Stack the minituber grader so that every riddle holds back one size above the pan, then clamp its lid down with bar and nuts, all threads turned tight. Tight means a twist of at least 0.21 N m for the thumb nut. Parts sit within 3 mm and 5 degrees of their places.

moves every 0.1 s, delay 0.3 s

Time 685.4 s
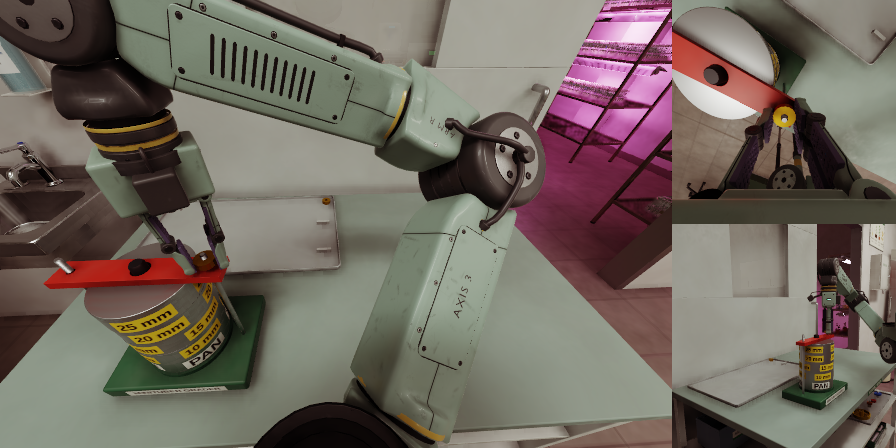C541 R455556304500600500589500545026e538529311 E497540

R501500500500557499500e500499499
R501500500500556499500e499502502
R501500500500556499500e499502502
R501500500500556499500e499500501
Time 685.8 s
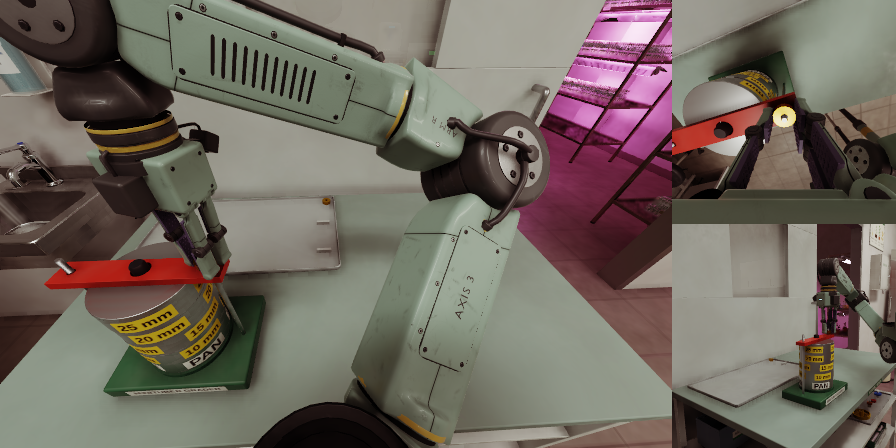C541 R454556304500600500593500463026e538528310 E497540

R501500499500557499500e500499499
R501500499500557499500e500499499
R501500499500556499500e501498499
R501500499500556499500e501498499
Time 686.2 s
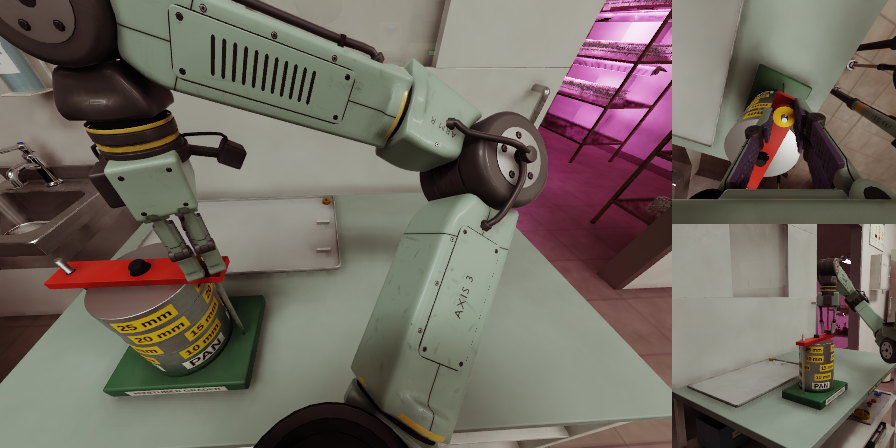C541 R454556304500600500535500406026e538528311 E497540

R501500499500557499500e501499499
R501500499500557500500e499502501
R501500499500555500500e499503503
R501500499500555500500e499501502
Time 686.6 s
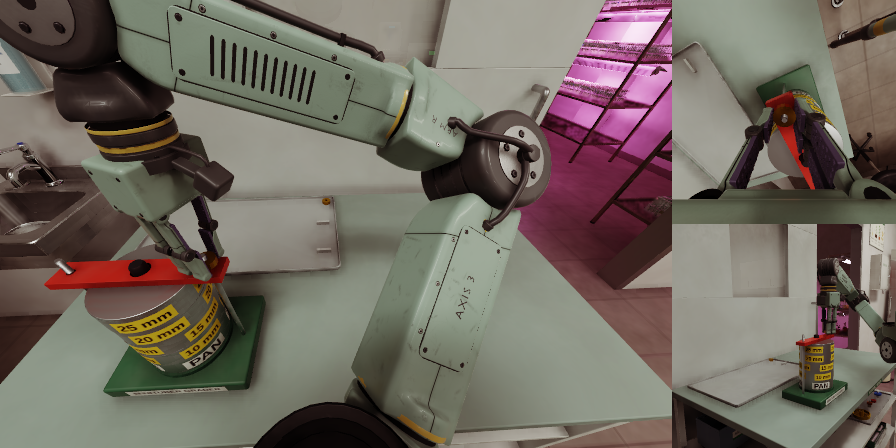C541 R454556304500600500454500411026e538528310 E497540

R500500499500556500500e500499500
R500500499500557500500e500499499
R500500499500556500500e500499499
R500500499500556500500e501496495
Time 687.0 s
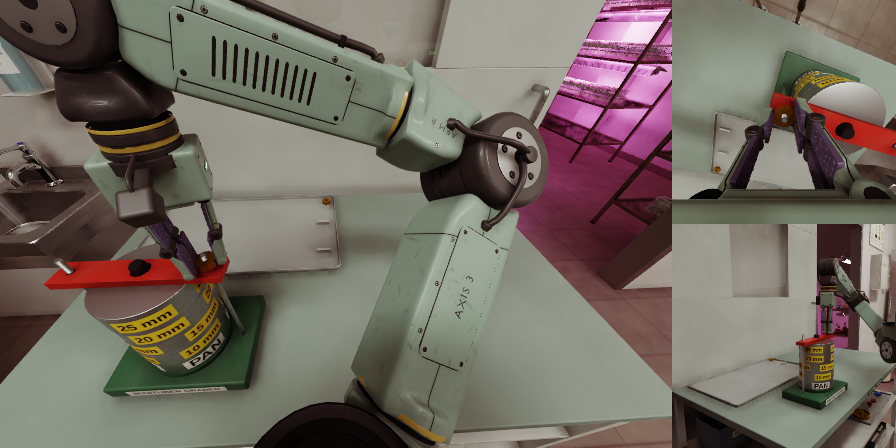C541 R455556304500600500403500474026e538529311 E497540

R500500499500555500500e502493493
R500500499500554500500e505486485
R500500499500543500500e505485483
R500500500500531500500e502492490
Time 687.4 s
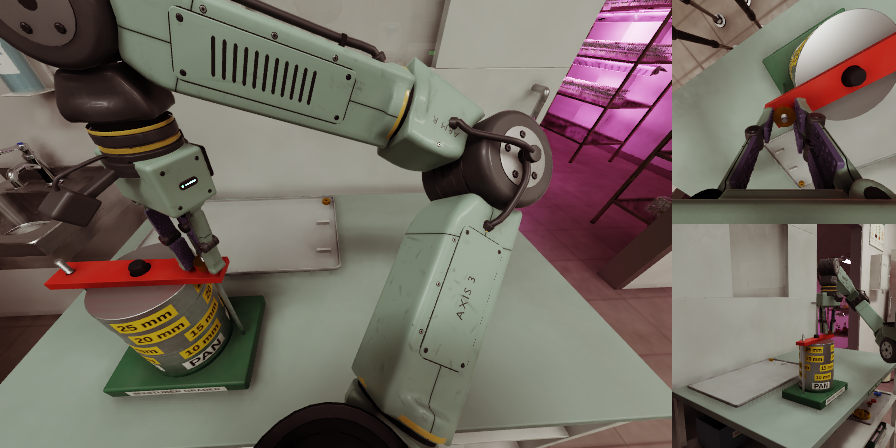C541 R455556304500600500416500555026e539527310 E497540

R500500500500517500500
hold
hold
R500500500500488500510
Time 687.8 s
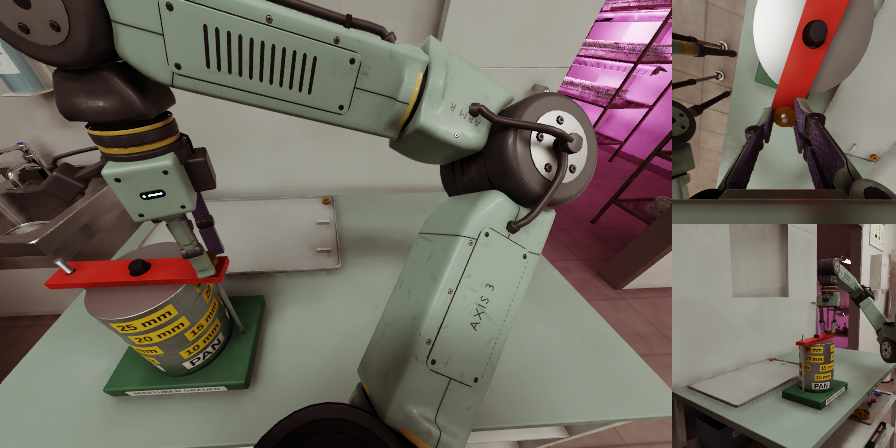C541 R455556304500600500467500594026e540523304 E497540

R500500500500475500500
R500500500499462500500
R500500500499450500500
R499500500500445500500
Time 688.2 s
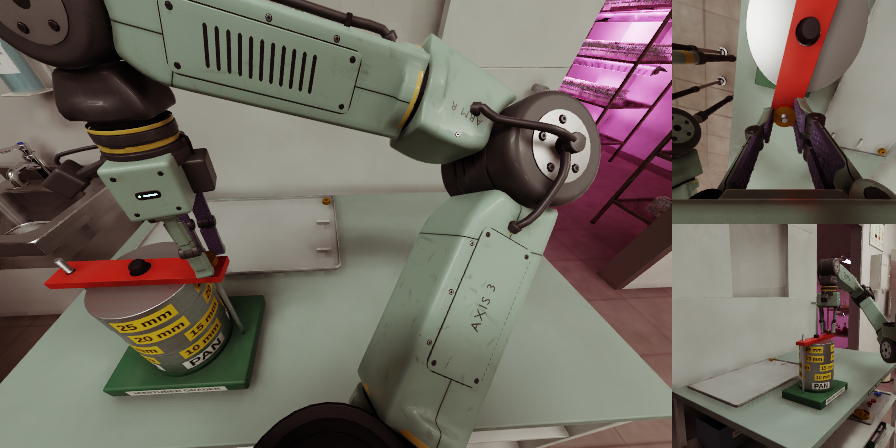C541 R455556304500600500466500594027e540523305 E497540

R499500500500444500500e483524524
R500500500500444500500e492510510
R501500500500444500500e498501501
R500500500500445500500e500499499
